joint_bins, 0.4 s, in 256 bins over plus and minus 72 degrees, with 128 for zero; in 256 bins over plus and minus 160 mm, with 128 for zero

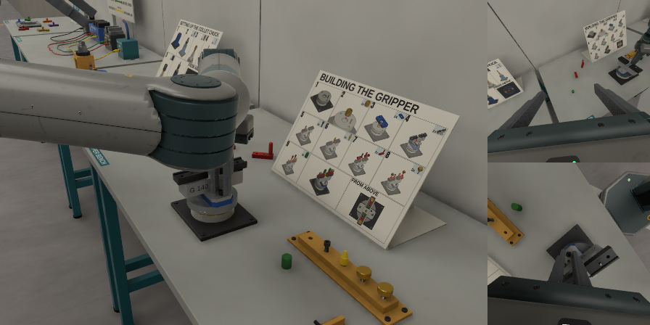R joints 83 39 -89 103 -96 88 -159, 602 -198 894, 0 0 -100, -67 74 1, 16. L joints 54 71 -8 144 -94 93 40, 481 332 1194, 71 -24 -66, -36 -93 -4, 128. Torso joints 700. Base. Camera 229 -941 1353, 45 78 -43, 87 -50 0

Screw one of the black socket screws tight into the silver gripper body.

128 128 128 128 128 128 128 1 128 128 128 128 128 128 128 255 128 128 128 128
